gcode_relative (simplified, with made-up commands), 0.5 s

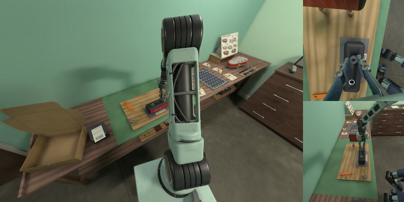R 520 -128 115, 0 0 -100, -83 -56 0, 23. Base. Camera -4 114 698, 65 -18 -74, -27 -96 0

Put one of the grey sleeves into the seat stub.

G91 G1 X-0.2 Y0.0 Z2.9 A0.0 B0.0 C0.0 S10.4
